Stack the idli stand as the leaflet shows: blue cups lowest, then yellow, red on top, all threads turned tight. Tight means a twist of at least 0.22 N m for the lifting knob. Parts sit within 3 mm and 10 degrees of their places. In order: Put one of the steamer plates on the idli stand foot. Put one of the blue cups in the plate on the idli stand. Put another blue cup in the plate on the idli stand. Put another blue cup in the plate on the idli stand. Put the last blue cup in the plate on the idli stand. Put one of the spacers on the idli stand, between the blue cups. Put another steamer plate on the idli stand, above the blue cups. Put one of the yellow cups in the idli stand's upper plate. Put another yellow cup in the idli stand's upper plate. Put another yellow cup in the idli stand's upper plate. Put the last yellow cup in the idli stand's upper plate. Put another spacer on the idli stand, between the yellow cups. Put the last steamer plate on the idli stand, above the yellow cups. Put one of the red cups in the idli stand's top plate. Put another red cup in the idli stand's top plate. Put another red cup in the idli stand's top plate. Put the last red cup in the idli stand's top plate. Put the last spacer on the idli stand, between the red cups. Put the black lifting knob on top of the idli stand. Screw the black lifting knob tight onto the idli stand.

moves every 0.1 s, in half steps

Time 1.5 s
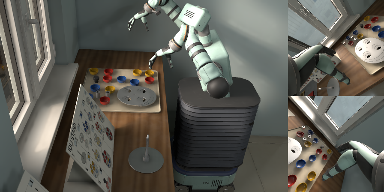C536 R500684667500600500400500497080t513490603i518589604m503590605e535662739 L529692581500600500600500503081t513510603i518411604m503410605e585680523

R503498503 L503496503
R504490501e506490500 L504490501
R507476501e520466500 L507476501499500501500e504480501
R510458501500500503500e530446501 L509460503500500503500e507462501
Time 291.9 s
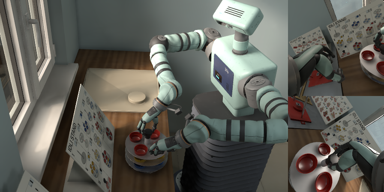C536 R515726502501600500406501466028t513519604i518560605m503560605e527665584 L525711458489594533596502528027t513487591i513434592m506463563e625658438

R500496503500526503500t501512497i500492498m500497499
R500496503501508501500t501504500i500497500m500499500
R501496504501506501500t501500500i500501500m500501500
Rt500499500i500502500m500502500
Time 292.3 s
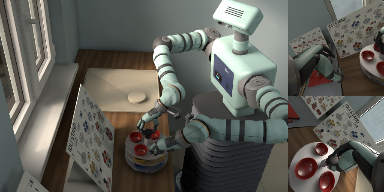C536 R515726502500600500403500478030t512517605i518560605m503560605e529664581 L525711458489594533596502528027t513487591i513434592m506463563e625658438

R500496503500502500500t500499500i500502500m500502500
Rt500498500i500503500m500503500
Rt500495500i500504500m500504500
R503498503
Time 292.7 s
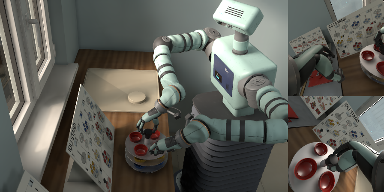C536 R515725502500600500402500479036t512515605i518564606m503563605e529664580 L525711458489594533596502528027t513487591i513434592m506463563e625658438

Rt500497500
R503496503500490500500m500501500
R503496503499448499500m500501500
R503498503499406499500t500501500
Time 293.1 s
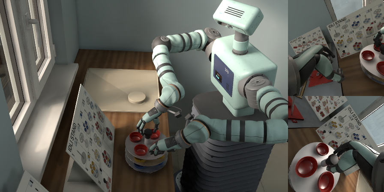C536 R515726502500600500407500463041t512512605i518566605m503566605e526665584 L525711458489594533596502528027t513487591i513434592m506463563e625658438

R503498506499388499500e458540577
R501498507499384499500
R501498504499384501500
R501496501497386500500
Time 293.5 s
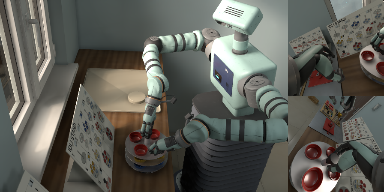C536 R515726503500600501457501410041t512513605i518566605m503566605e519674598 L525710458489594533596502528027t513487591i513434592m506463563e625658438

R500496500499386499500
R499496501499384499500
R500498503499384499500
R503498503499396499500t500503500i500496500m500497500
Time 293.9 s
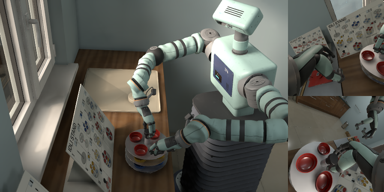C536 R515726503499600501551501414040t512513605i518566605m503566605e523685590 L525711458489594533596502528027t513487591i513434592m506463563e625658438

R506498503499434499500t500505500i500495500m500495500
R507496504500472500500t500505500i500495500
Rt500505500i500495500m500495500
Rt500502500i500498500m500501500
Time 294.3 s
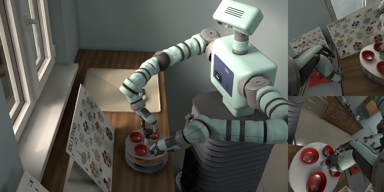C536 R515726503500600500575500434032t512516605i518561606m503561605e529684581 L525711458489594533596502528027t513487591i513434592m506463563e625658438

R501498504500500500500t501510498i499494499m500499500
R500498503500512500500t502517495i499489497m500496498
R501496501501554501500
R503496503501594501500t501514497m500495499
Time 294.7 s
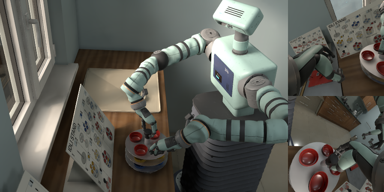C536 R515726503500600501562501421029t513518604i518560605m503560604e525685587 L525711458489594533596502528027t513487591i513434592m506463563e625658438

R501496504497610500500t501516496i499488497
R503496503497614500500t501518496i499487497m500495500
R503496503497616500500t502520494i499485496m501494498
R503498503497614500500t502519495e503428489
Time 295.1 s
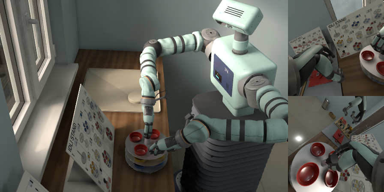C536 R515726503500600501492501400028t512519604i518560605m503560605e519676599 L525710458489594533596502528027t513487591i513434592m506463563e625658438

R501498501499614499500t502518495i499486496
R500496503500616500500t503517496i499486497m500494499
R500496503499616501500
R500496503500604503500
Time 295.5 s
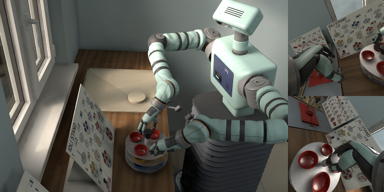C536 R515726502501600499413501450028t512519604i518560605m503560605e525664587 L525711458489594533596502528027t513487591i513434592m506463563e625658438

R501496504500562503500t502517496i499487497
R501496504501522501500t501512497i500492498m500497499
R501496504501508501500t500503500i500498500m500499500
R501496504500508500500t500499500i500501500m500501500
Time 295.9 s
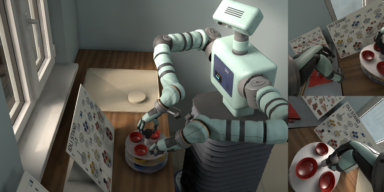C536 R515726502500600500403500477029t512518604i518560606m503560605e529662581 L525711458489594533596502527027t513487591i513434592m506463563e625658438

Rt500499500i499501500m500501500
Rt500499500i499502500m500502500
Rt500498500i500502500m500503500
Rt500495500i500505500m500505500
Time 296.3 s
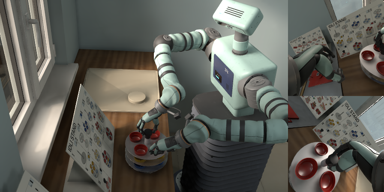C536 R515726502500600500402500479033t512516605i518563606m503562605e530662580 L525711458489594533596502528027t513487591i513434592m506463563e625658438

Rm500504500
Rt501497500i500503500
R503498503500482500500
R503498503501438501500
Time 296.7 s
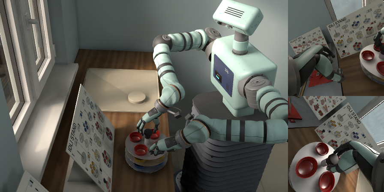C536 R515726502500600500405500468041t513512605i518567606m503566605e529662581 L525711458489594533596502528027t513487591i513434592m506463563e625658438

R501496504500402500500e455530571
R500496506500388500500i500499500
R500496506500384500500
R501498504499384499500
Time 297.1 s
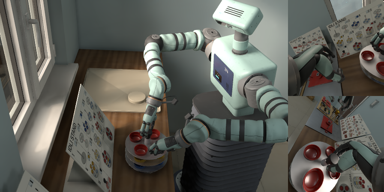C536 R515726503499600502461501408041t513512605i518566606m503566605e520670596 L525710458489594533596502528027t513487591i513434592m506463563e625658438

R500496503499386499500
R499496501499386499500
R500498503499386499500
R500498503499386499500
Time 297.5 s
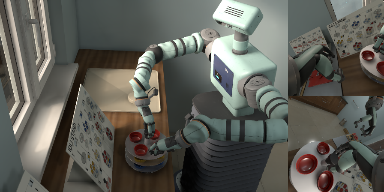C536 R514726503499600501544502410041t513512605i518566606m503566605e521683595 L525711458489594533596502528027t513487591i513434592m506463563e625658438

R503496503499402499500t500505500i500494500m500495500
R507496501499442499500
R506498503500478500500t500505500i500494500m500495500
Rt500505500i500498500m500495500
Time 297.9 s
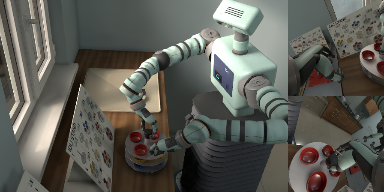C536 R515726503500600499574500433032t513516605i518561606m503561605e528684582 L525711458489594533596502528027t513487591i513434592m506463563e625658438

Rt500505499i500495499m500499499
Rt501510498i500491498m500497499
R501496504501518501500t501514497i499487497m501496498
R501496504501562501500m501495499
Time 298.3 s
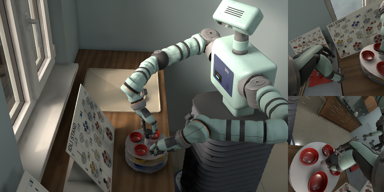C536 R515726503499600501566502425029t513518604i518560606m503560605e527684583 L525711458489594533596502528027t513487591i513434592m506463563e625658438

R501496504500600500500t502516496i499487496
R501496504497612500500t502517495i499486496m500495498e464464574
R501496504497612500500m500495498
R503496503497612500500t502515496
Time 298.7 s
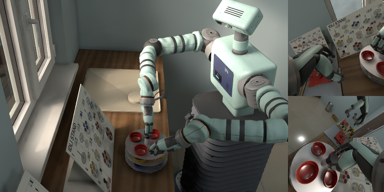C536 R515726503499600502489502401028t513519604i518561605m504561605e519677598 L525711458489594533596502528027t513487591i513434592m506463563e625658438

R503496503497610500500t502516496
R501496504497612500500
R500496503497614500500
R500496503499616501500
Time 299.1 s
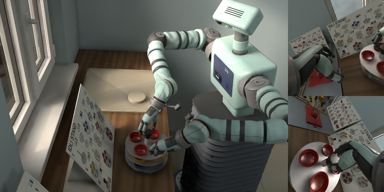C536 R515726502501600500418501443028t513519604i518560605m504560604e523663591 L525711458489594533596502528027t513487591i513434592m506463563e625658438

R500496503500602503500
R500494503500558503500
R501496504500520503500t501512498i499490498m500497500
R501496504501506501500t501503500i500498500m500499500
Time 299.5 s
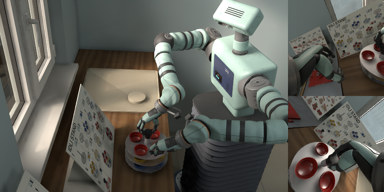C536 R515726502500600500403500477029t513518604i518560605m504560605e530660580 L525711458489594533596502528027t513487591i513434592m506463563e625658438

R501496504500506500500t501500500i500501500m500501500
Rt500499500i500502500m500502500
Rt500499500i500502500m500503500
Rt500498500i500503500m500503500
Rt500496500i500504500m500503500
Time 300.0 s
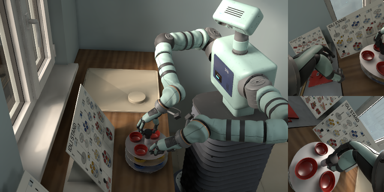C536 R515726503500600500402500479034t513516605i518563606m503563605e531660580 L525711458489594533596502528027t513487591i513434592m506463563e625658438

Ri500503500
hold
Rm500501500
Ri499500500e489536506
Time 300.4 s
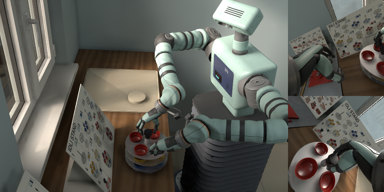C536 R515726502500600500402500479040t513513604i518566606m503565605e531660580 L525711458489594533596502528027t513487591i513434592m506463563e625658438

Re480572511
Rm500501500e483588511
R500498503e493590507
Re501592501
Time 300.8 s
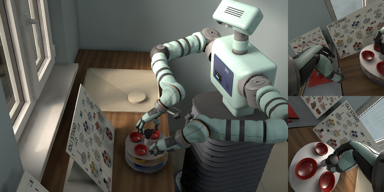C536 R515726502500600500402500479040t513513604i518566606m503566605e527676582 L525711458489594533596502528027t513487591i513434592m506463563e625658438

Re511594497
Re516576496
R501498504
hold
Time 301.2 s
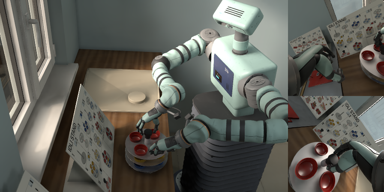C536 R515726502500600500402500479040t513513604i518566606m503566605e529690582 L525711458489594533596502528027t513487591i513434592m506463563e625658438

hold
R501496504501458501500
R501496504501414501500
R501496504500398500500
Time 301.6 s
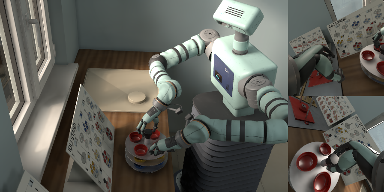C536 R515726503499600501419500442040t513513604i517566606m503566605e526692588 L525711458489594533596502528027t513487591i513434592m506463563e625658438

R501496504499396499500
R501496504499396499500
R500496503500396500500
R501496501499396499500
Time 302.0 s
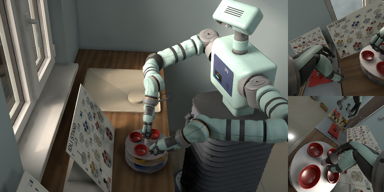C536 R515726503499600502484502401040t513513604i517566606m503566605e522696597 L525711458489594533596502528027t513487591i513434592m506463563e625658438

R501496501499402499500t500503500i500497500m500498500
R501496501499436499500t500505500i500494500m500496500
R503496503499472499500m500496500
Rt500505500i500495500m500496501
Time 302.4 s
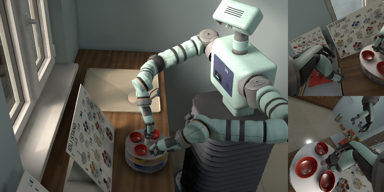C536 R515726503499600501524501403033t513517605i517562606m503563605e524696594 L525711458489594533596502528027t513487591i513434592m506463563e625658438

R501496504i500499500m500496501
Rt500505499i500495499m500499500
R501496504500508500500t500509498i500491498m500498499
R501498504500548500500t501513497i500488497m500497498
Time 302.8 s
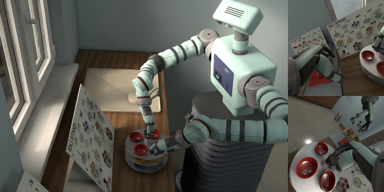C536 R515726503499600501516501401030t513519604i518561606m503562605e524696595 L525711458489594533596502528027t513487591i513434592m506463563e625658438

R500498503500592500500e490500521
R500496503499610501500t502514496i499488497m500496498
R501496501499614501500t502515496i499487497m500495499
R501498501499616501500t502517495i499485496
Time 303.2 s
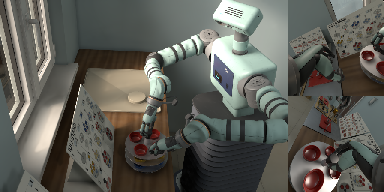C536 R515726503500600501439501421029t513519604i518561605m503561605e522694596 L525710458489594533596502528027t513487591i513434592m506463563e625658438

R500496503499616501500
R500496503499616501500t502519495i499484496m500494499
R500496503499614501500
R500496503501614501500e559464409
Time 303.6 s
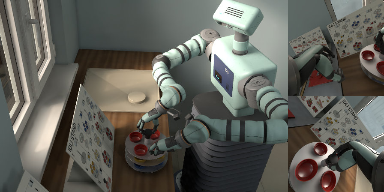C536 R515726502500600500400500496028t513519604i519560605m503559605e529689581 L525711458489594533596502528027t513487591i513434592m506463563e625658438

R500498503501606501500t502519495i498486497m501496499e563436410
R501496504500566503500t502517496i498488497m501498499
R501494504500524503500t501512497i499492498
R500496506500508500500t501504499i500497499m500499499e511490489
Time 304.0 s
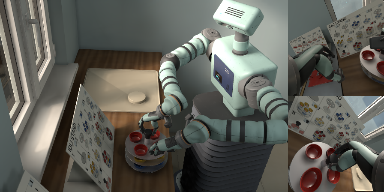C536 R515726502500600501407499536029t513518604i518560605m504560605e538680569 L525711458489594533596502528027t513487591i513434592m506463563e625658438

R500496506500508500500t500499500i501500500m499500500e510486490
Ri501502500m499501500
Rt500499500i500503500m500502500
Ri500503500m500503500
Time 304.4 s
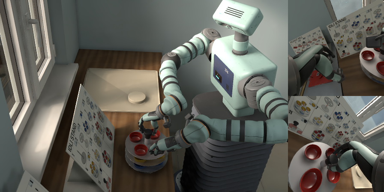C536 R514726503499600501408499539033t512515604i519562605m503561605e539678568 L525711458489594533596502528027t513487591i513434592m506463563e625658438

Rt500496500i500505500m500505500
Ri500504500m500505500
Ri499503500
R503496503499490501500t500499500
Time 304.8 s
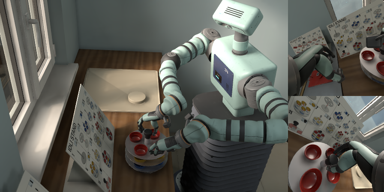C536 R514726503499600501408499539041t512512604i519566605m503565605e539678568 L525711458489594533596502528027t513487591i513434592m506463563e625658438

R503496503497452500500e464494537
R503498503499416499500t500501500
R503498506500400497500
R503498506499398499500
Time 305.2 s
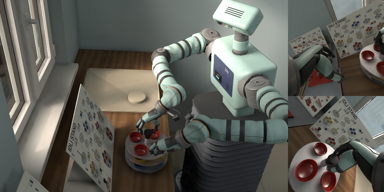C536 R515726503500600500403500478041t512512604i518566605m503566605e528679581 L525711458489594533596502528027t513487591i513434592m506463563e625658438

R503498503499396499500
R503498503500396500500
R501496504499396501500
R501496504497396500500
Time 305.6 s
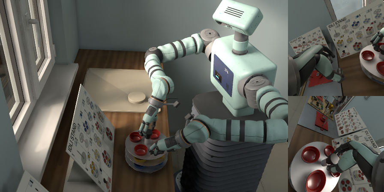C536 R515726503500600501447500415041t512513604i518566605m503566605e521687596 L525711458489594533596502528027t513487591i513434592m506463563e625658438

R500496503499396499500
R500496503499406499500t500503500i500497500m500497501
R501496501497440500500t500505500i500495500m500496501
R501498501497474500500i500495500m501496500
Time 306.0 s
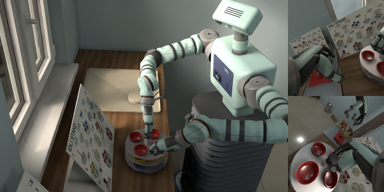C536 R515726503499600499500499400035t513515604i518563605m503563606e521691599 L525711458489594533596502528027t513487591i513434592m506463563e625658438

Rt500505500i500495500m500495500
Rt501500500i500499500m500499500
Rt501507499i500495499m500498499
R501496504500510500500t501512497i500491498m500496498
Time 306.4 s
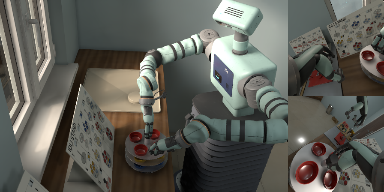C536 R515726503500600499501499400031t513518604i518561605m503561605e521691599 L525711458489594533596502528027t513487591i513434592m506463563e625658438

R501498504501548499500t501513497
R501498501501584499500t501513497i499489498m500494499e499482496
R501496501500600500500t501513497
R501496501500604500500t501515496i499488497m501493499
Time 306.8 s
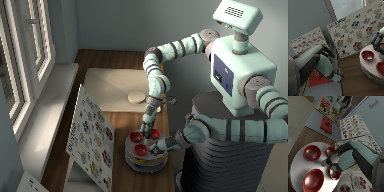C536 R515726503501600500442500418029t513519604i518561605m503561605e520688597 L525710458489594533596502528027t513487591i513434592m506463563e625658438

R500498503500604500500t502518495i499486496
R500498503499602501500t502519495
R500496503500604500500m500493498
R500496503500604500500m500494498
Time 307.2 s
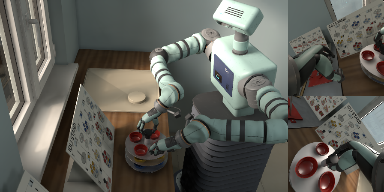C536 R515726502501600499401501483028t513518604i518560605m504559605e526681584 L525711458489594533596502528027t513487591i513434592m506463563e625658438

R501498504501604501500
R501498504501592501500t501518495i500489497m500495498e564462420
R501496504501554501500t501517496m500496499
R501496504499520501500t500512497i500493498m500497499
